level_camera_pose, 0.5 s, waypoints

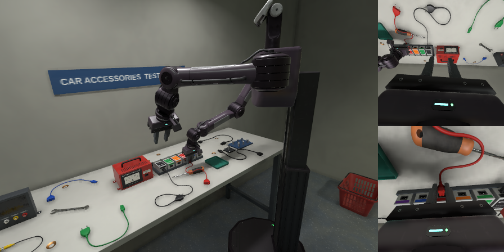R -27 569 1071, -17 96 24, -80 1 -60, 18. L -132 269 710, -25 88 41, -86 0 -52, 34. Base. Camera 610, -2 29 96, 100 5 0
R493642518483596524420501440018 L467567427475588541414500448034 B500500500

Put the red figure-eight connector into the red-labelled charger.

R491642520483596524420501440001
